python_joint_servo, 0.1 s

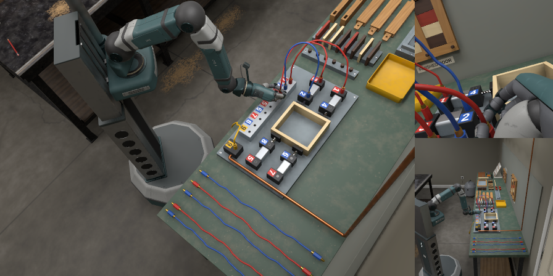R joints 23 58 115 -64 67, 632 -207 902, 85 24 -48, 32 -94 10, 0, tips 20 38 103, 19 55 106, 7 43 66. Torso joints 695. Base. Camera 327 -1014 2100, -3 50 -87, 96 -22 -16
arm.servo_j([0.407, 1.018, 2.004, -1.123, 1.171])
arm.gripper.move(0.000)
arm.move_thumb(0.020, 0.038, 0.103)
arm.move_index(0.019, 0.055, 0.106)
arm.move_middle(0.007, 0.043, 0.066)
torso.move(0.695)
base.move(0.000, 0.000, 0.000)

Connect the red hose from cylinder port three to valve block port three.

arm.servo_j([0.405, 1.043, 1.992, -1.122, 1.175])
arm.move_thumb(0.020, 0.052, 0.097)
arm.move_index(0.022, 0.040, 0.097)
arm.move_middle(0.007, 0.043, 0.064)
torso.move(0.694)
